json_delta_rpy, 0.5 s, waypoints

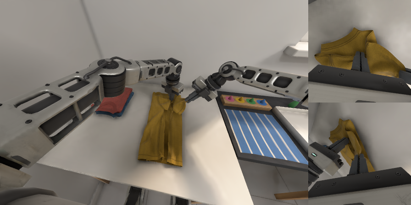R 533 -95 74, 2 57 -82, -21 -80 -56, 3. L 588 -12 25, 10 -7 -99, -56 -83 0, 2. Base. Camera 120 14 438, 70 12 -70, 17 -99 0

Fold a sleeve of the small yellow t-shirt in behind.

{"right": {"position": {"x": 0.0, "y": -0.1, "z": 0.0}, "grip": 0.06}, "left": {"position": {"x": -0.2, "y": -0.4, "z": -1.2}, "grip": 0.18}, "base": {"forward": 0.2, "left": 0.0, "turn_left": 0.0}}
